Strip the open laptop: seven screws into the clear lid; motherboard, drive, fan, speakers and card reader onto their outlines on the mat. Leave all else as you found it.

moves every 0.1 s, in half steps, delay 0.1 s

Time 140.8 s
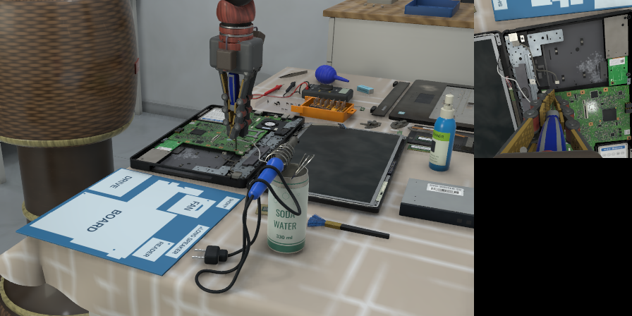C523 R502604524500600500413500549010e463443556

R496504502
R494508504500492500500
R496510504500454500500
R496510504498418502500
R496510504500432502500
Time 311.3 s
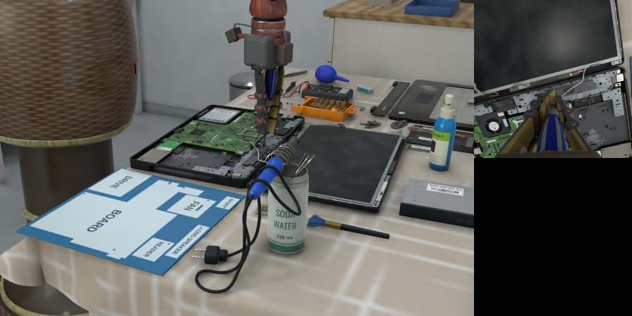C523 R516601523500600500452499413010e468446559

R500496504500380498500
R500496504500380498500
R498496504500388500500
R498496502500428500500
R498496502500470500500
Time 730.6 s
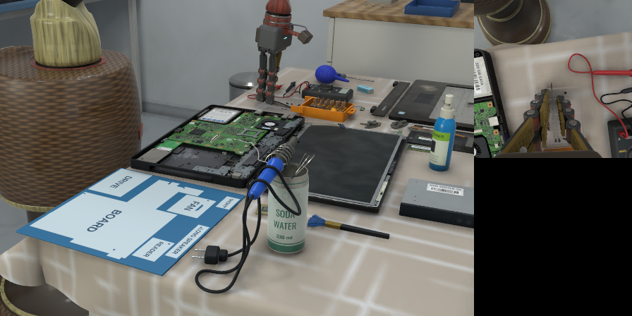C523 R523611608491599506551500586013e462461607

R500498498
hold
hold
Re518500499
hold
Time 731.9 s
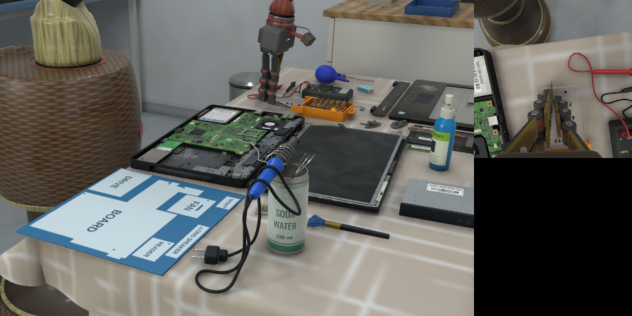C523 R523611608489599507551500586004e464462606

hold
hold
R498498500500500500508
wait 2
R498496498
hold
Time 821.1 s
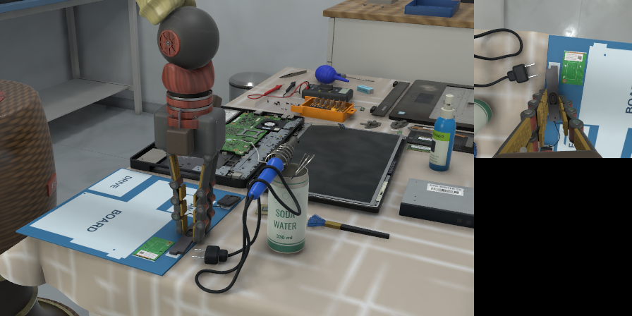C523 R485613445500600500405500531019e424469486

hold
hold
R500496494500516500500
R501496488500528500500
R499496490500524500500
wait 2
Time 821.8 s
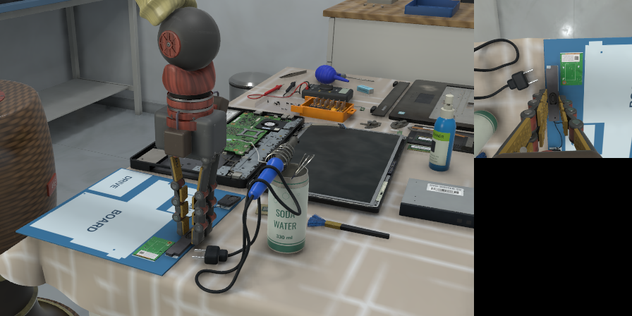C523 R485613443500600500410499544019e425470485

hold
hold
R500498500500500500511
hold
R498496502
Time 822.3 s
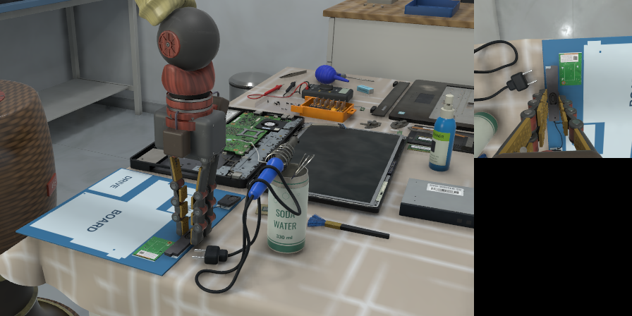C523 R485613443500600500410499544019e425470485

R498496502
hold
hold
hold
hold
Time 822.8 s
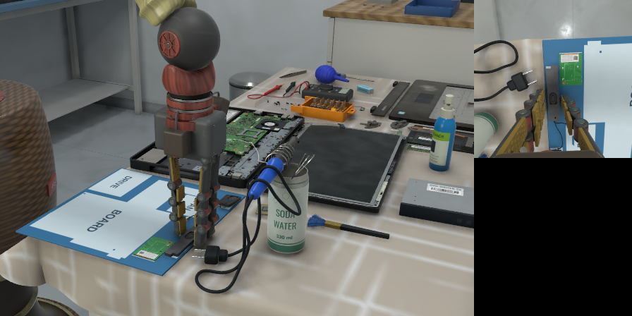C523 R485613443500600500410499544030e425470485

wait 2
R498466502
R498438502
R500428500
R498446502
R500468500
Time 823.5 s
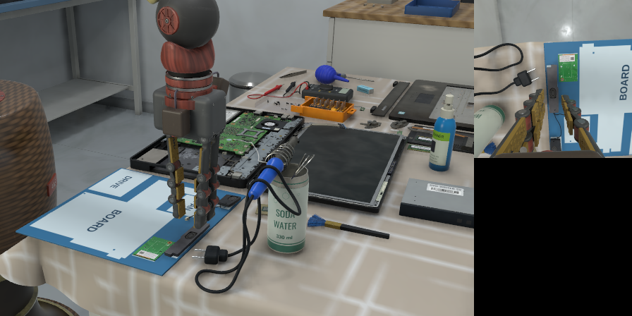C523 R485604443500600500410500544030e421465488

R500486500500500500500
hold
R498498502
hold
R497492522500490498526
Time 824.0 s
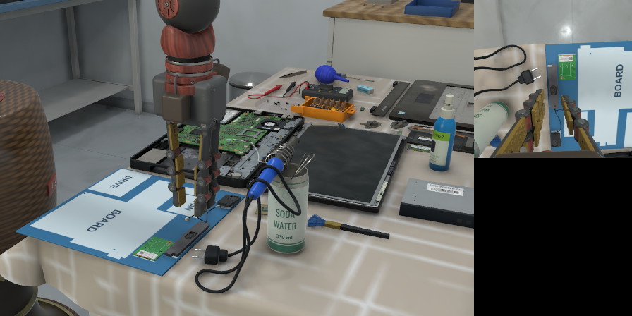C523 R486600443500600500410500544030e420463489

R499486554498472496500
R499484590498454496500
R500486616498440494500
R501492628500434492500
R501496632500432492500
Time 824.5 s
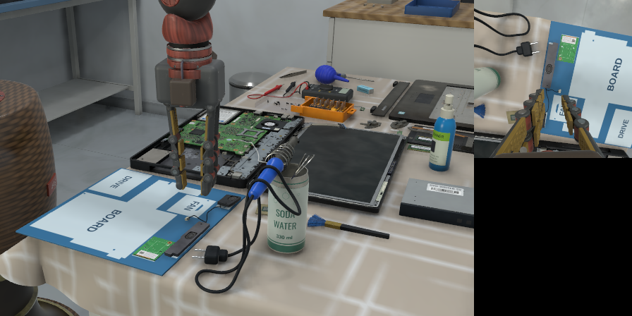C523 R486598458503600499402503517031e417459497

R501496632502432492500
R501496632502432494500
R501494630504432494500
R501494632506432494500
R499496632506432494500
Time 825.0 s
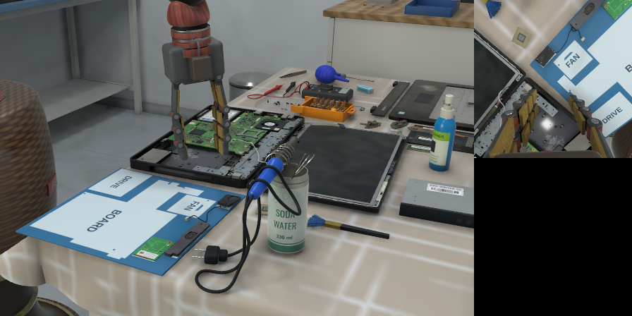C523 R487598495509600503412509454056e412453514

R499496632508430494500
R501496630508430494500
R503498626510434495500
R500514602508446496500
R499534562506468498500
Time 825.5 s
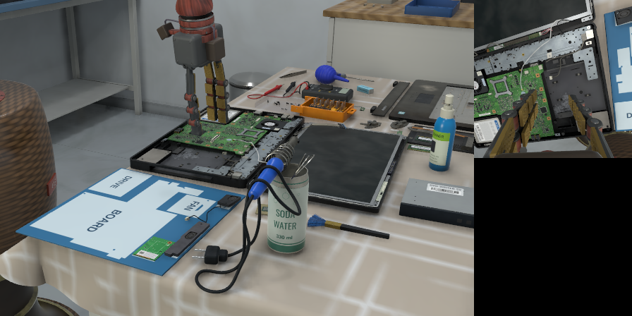C523 R488598528508599513453515413056e413453525

R499538526504486500500
hold
hold
R496496498
hold
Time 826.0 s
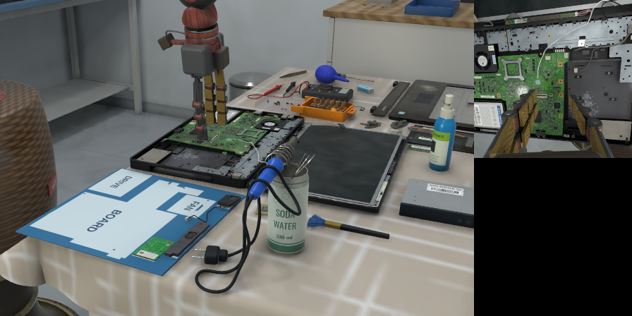C523 R489604533506599516462517409056e416456526

hold
R500498498
R500498496
R500498496
R500498496
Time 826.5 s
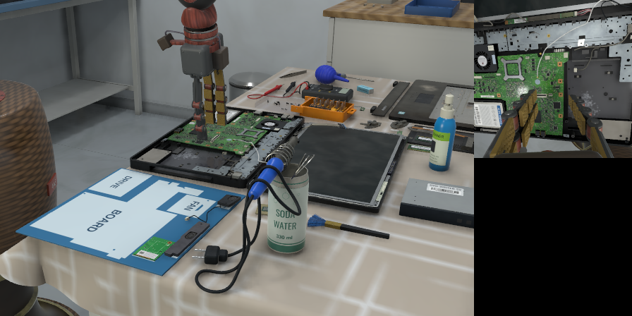C523 R489604533506599516462517409056e417456525

hold
hold
hold
R500514500
R502528502
R502532502
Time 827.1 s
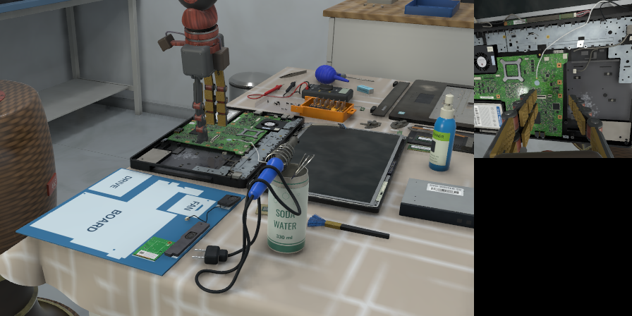C523 R489606533506599516462517409056e419458525

R502520502
R500510502
R500504504
R502500506
R502500506
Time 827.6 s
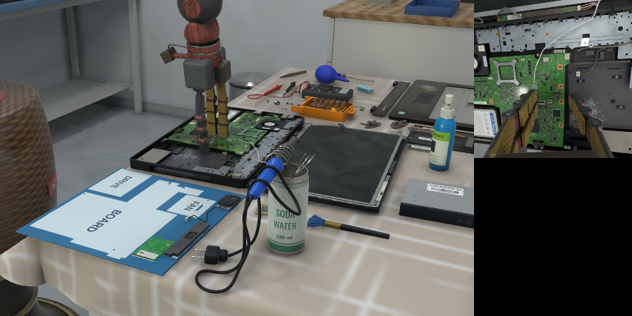C523 R490611534506599516462517409056e421460526

hold
R500498502
hold
hold
R500492500
R500488502
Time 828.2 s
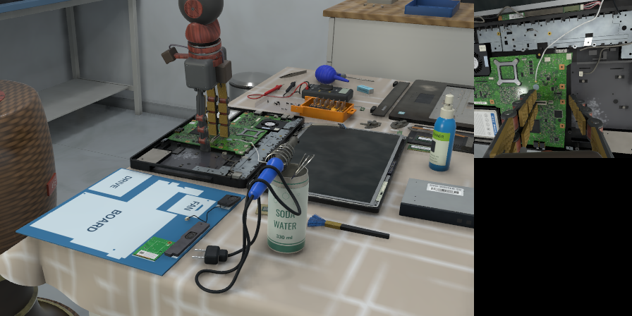C523 R490611534506599515462517409057e422460526

R500484502
R500484502
R500484500
R500484500
hold
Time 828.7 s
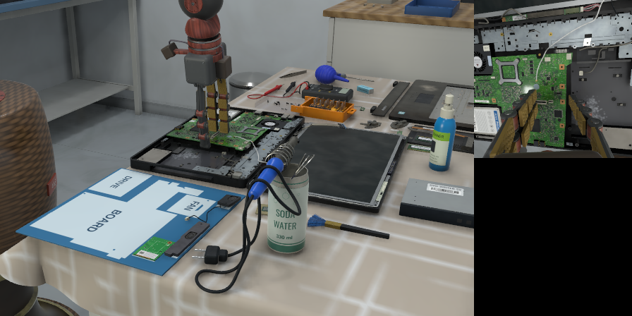C523 R490608535506599516462517409056e420459526

hold
hold
R500494500506500496500
R500490500510500495500
R498488498512500495500
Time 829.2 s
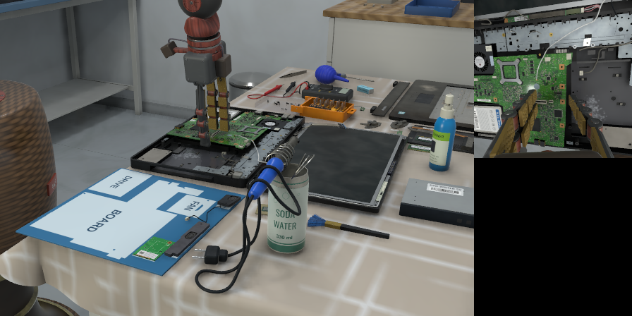C523 R490608535508598519462521410056e419458525

R498490498510500495500
R498492496510500497500
R500492496510500497500
R498492498512500495500
R496492498512500495500
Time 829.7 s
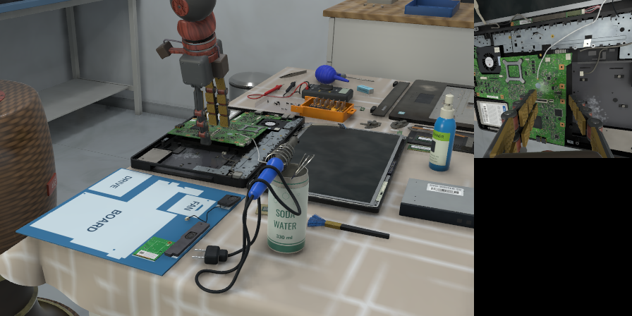C523 R490606534511596527463529412057e417459523

R498490498510500495500
R498490498510500497500
R498492498512500497500
R498492498514500495500
R498492498514500495500
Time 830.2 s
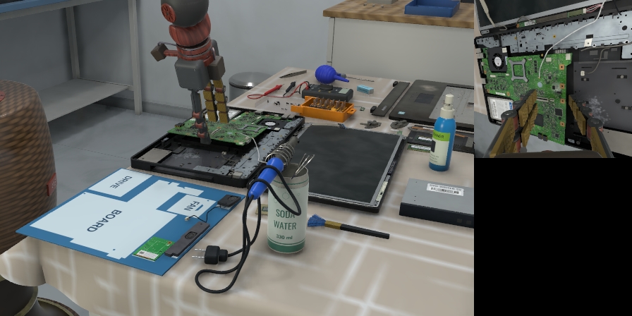C523 R490605534516591538465541416056e415460519

R498490496514500493500
R496490498514500495500
R496492498514500495500
R498492498514500495500
R498492498512500495500
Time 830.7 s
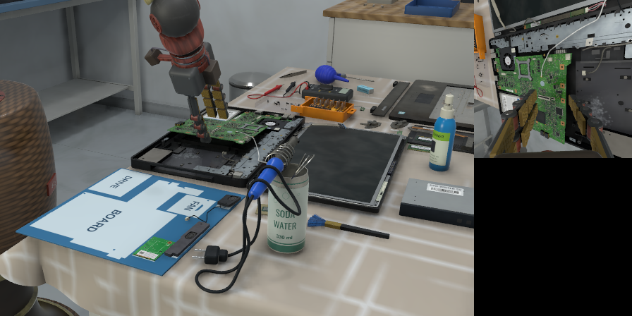C523 R489604533520585549467553422056e414462515

R498492498508500496500
R498496500
hold
Re514492499
hold
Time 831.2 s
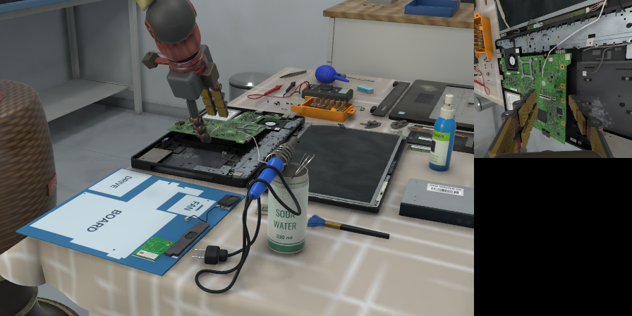C523 R489603533521583552468556423056e414462514

hold
hold
R498494500506500496500
R496492498514500495500
R496492496518500493500e511514477
R498492496518500493500e513516477
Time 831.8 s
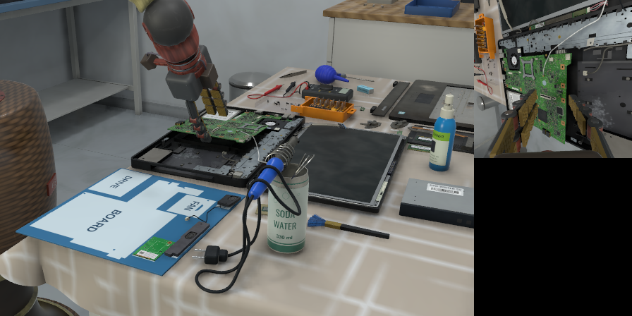C523 R489602532523579557470561427056e415464511

R498492498516500493500e513514479
R498492498516500493500
R498490498519502491500
R498492496521502491500
R496492496521500491500
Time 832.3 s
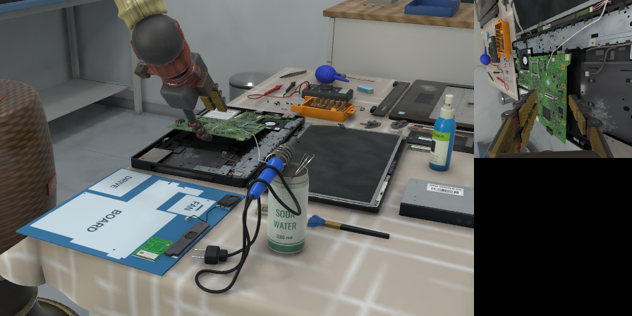C523 R489601531528569567474572436056e416466507

R496492496521500491500
R496492496523500491500
R494494498522500493500
R496494496523500491500
R498492496523500489500
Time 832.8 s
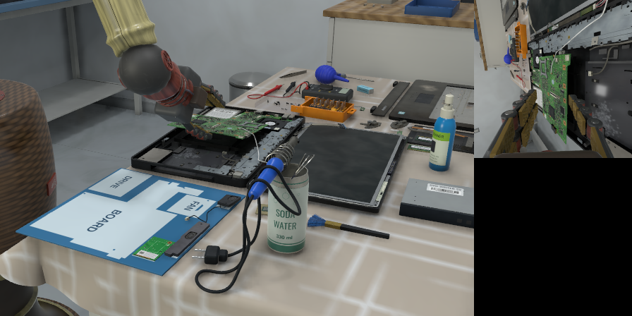C523 R488600530533552579480586452056e420475498

R496494496525500489500
R496494498527500489500
R496494496527500491500
R496494498523500491500
R498496498514500493500
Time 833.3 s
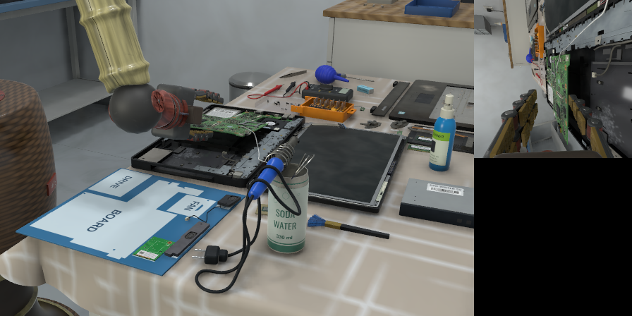C523 R488599528536530588488595472056e425485490

hold
R498496502
hold
hold
hold
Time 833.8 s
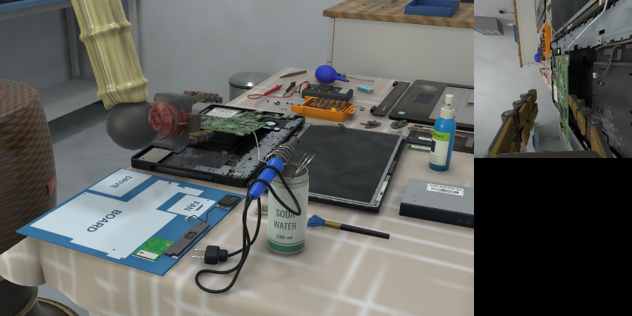C523 R488599528537526589491597476056e425487489

hold
R498496506
hold
hold
R498496502
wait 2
R500498508
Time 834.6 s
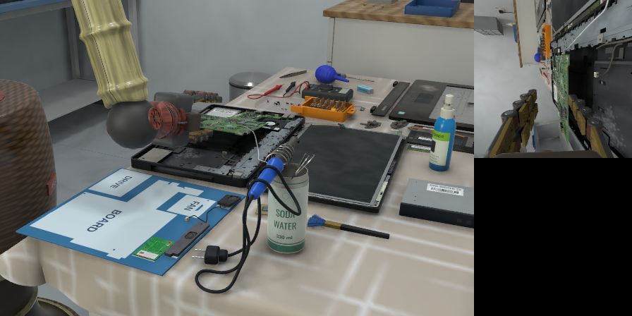C523 R487599529537526589491597476056e425486490

R501498512502500500500
R503498516
R505500514
R505500514
R503500514502502498500
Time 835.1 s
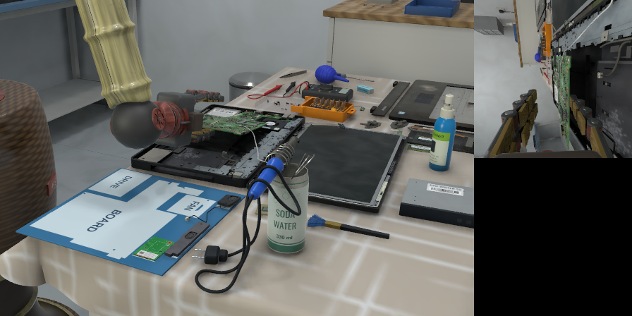C523 R489600532537525590490597477056e427487491

hold
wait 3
R498496502500500500460
R498496502500500500460
R498496502500500500460
hold
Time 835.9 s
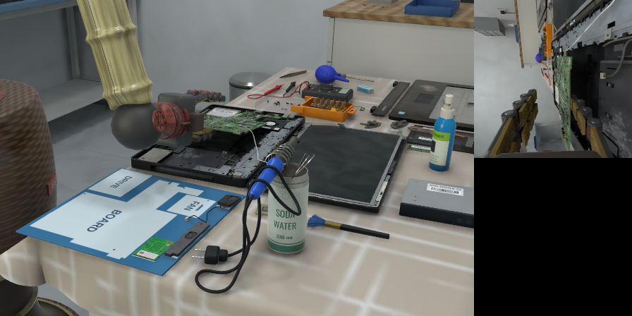C523 R489600533538524589491597478056e427488492

R500496502500500500460
R500496502500500500460
R498496502500500500461
hold
hold
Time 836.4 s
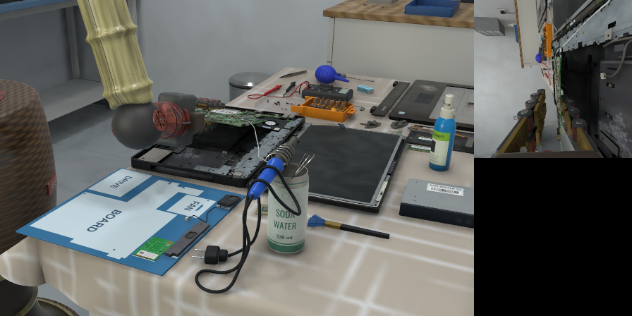C523 R489600533538524590491597478017e427487492

hold
hold
hold
hold
hold
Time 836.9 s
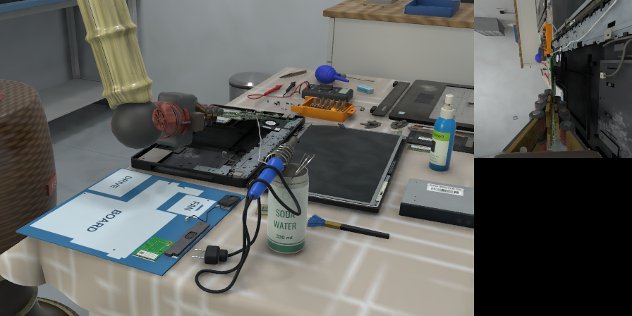C523 R489600533538524589490597477001e427487492

hold
hold
hold
hold
hold
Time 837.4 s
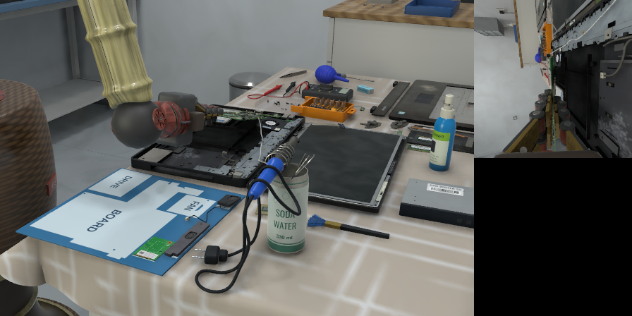C523 R489600533538525589490597477001e427487492

hold
hold
hold
R496492496
R495486490
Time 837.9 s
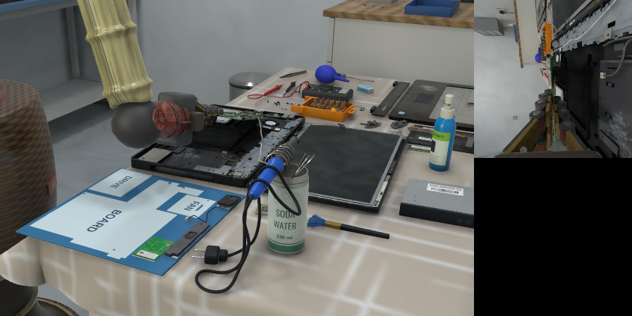C523 R489600533538525589490597477001e427487492

R495474490
R496466494
R496462496
R494460496
R488454495
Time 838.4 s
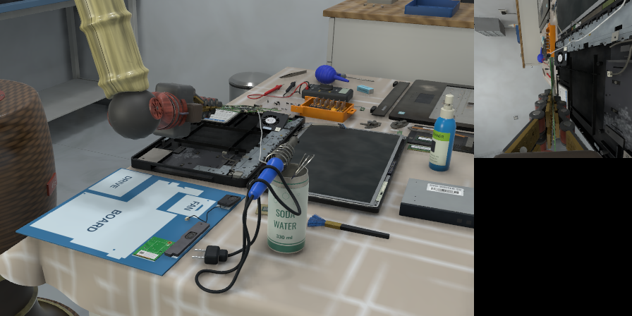C523 R488594531538525589490597477001e423482492

R486446495
R482442493
R482440493502498498500
R482440493
R482442495
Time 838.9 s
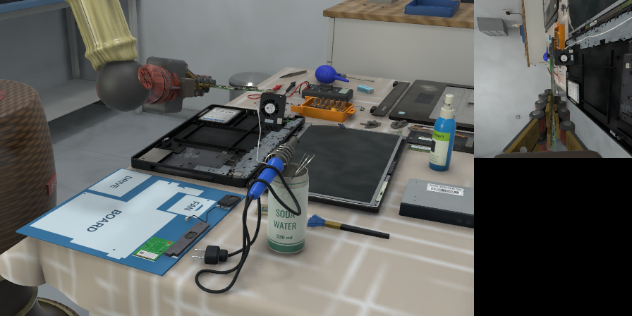C523 R485582529538525589490597477001e416473494

R484448495
R486456495
R492474498
R496488500
hold
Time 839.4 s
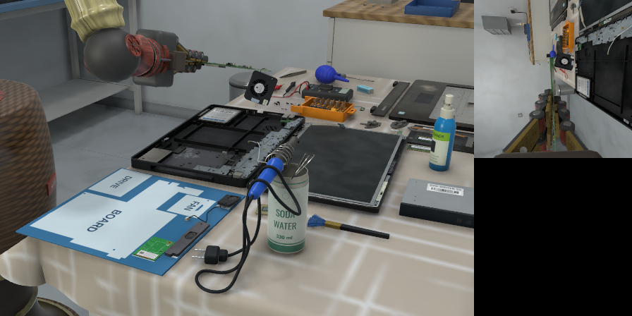C523 R481571528537525589491597477001e409466497

hold
R498496502
hold
hold
hold
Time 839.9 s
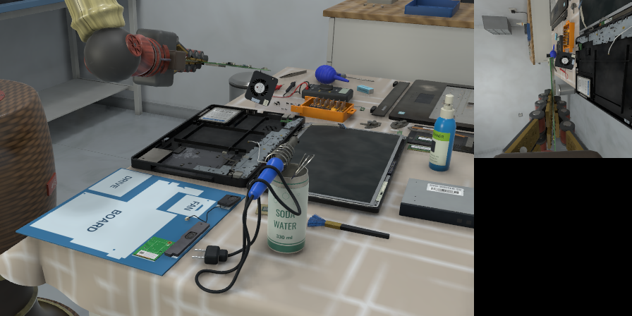C523 R481571528537525590491597477001e409466497

hold
hold
hold
hold
hold
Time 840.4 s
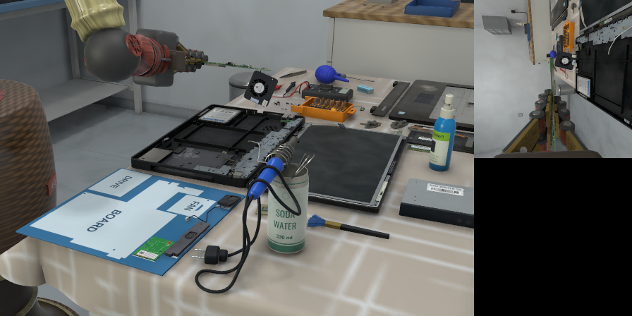C523 R481571528537525590491597477001e409466497

hold
hold
hold
hold
hold
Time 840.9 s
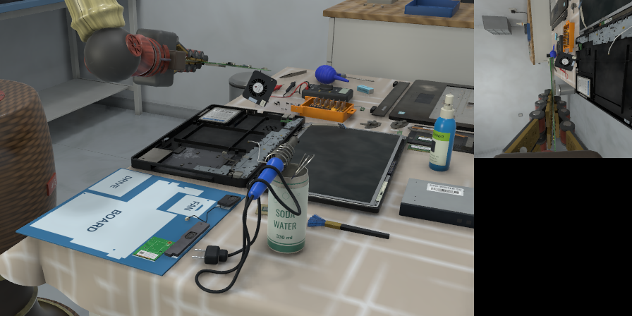C523 R481571528537525590491597477001e409466497

hold
hold
hold
hold
hold
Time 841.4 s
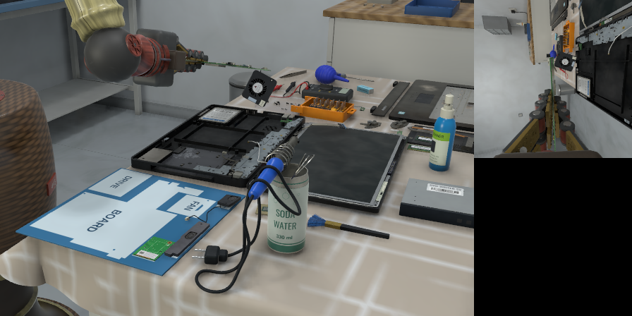C523 R481571528537525590491597477001e409466497

hold
hold
hold
hold
hold
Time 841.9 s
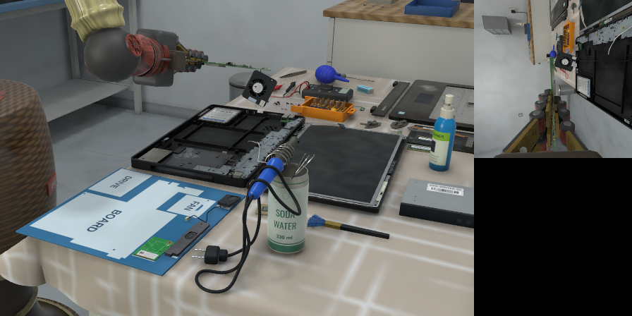C523 R481571528537525590491597477001e409466497

hold
hold
hold
hold
hold
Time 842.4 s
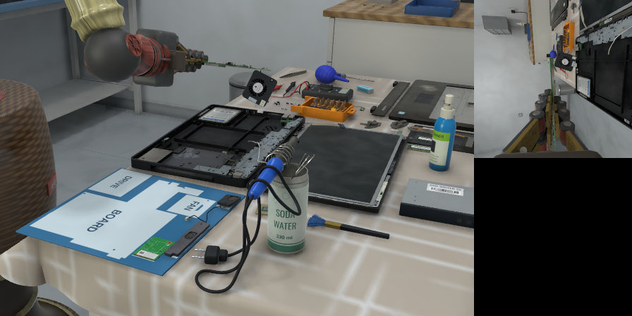C523 R481571528537525590491597477001e409466497

hold
hold
hold
hold
hold
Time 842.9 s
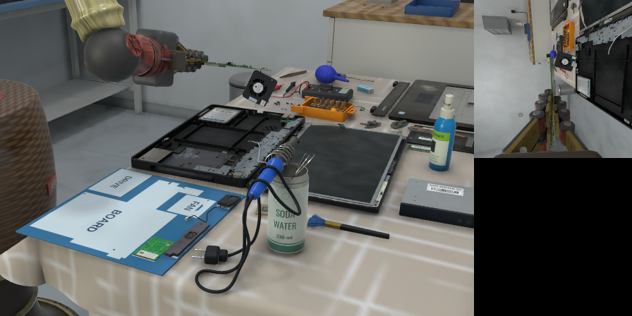C523 R481571528537525590491597477001e409466497

hold
hold
hold
hold
hold
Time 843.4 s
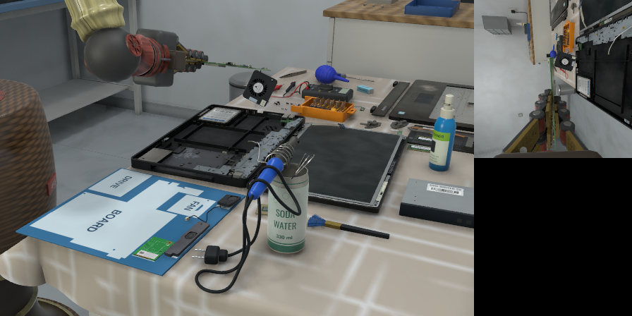C523 R481571528537525590491597477001e409466497

hold
hold
hold
hold
hold
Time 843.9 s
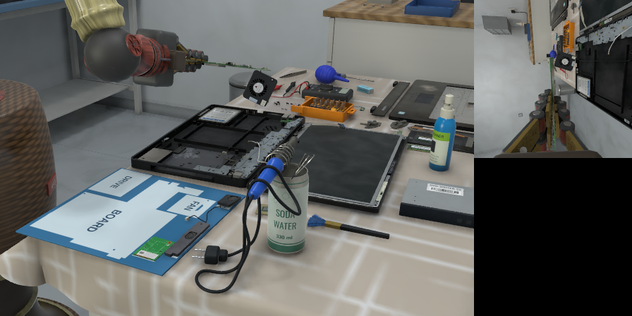C523 R481571528537525590491597477001e409466497

hold
hold
hold
hold
hold
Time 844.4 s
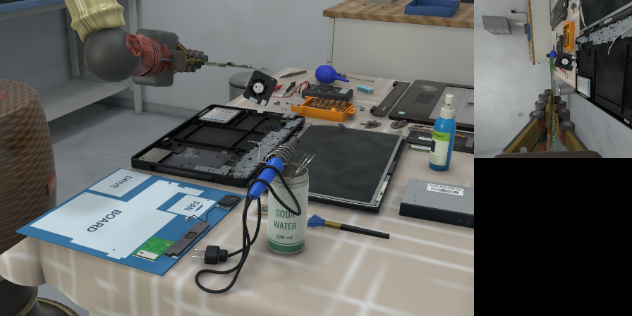C523 R481571528537525590491597477001e409466497

hold
R491496477
R483496453
R478498429
R474498420502502500500
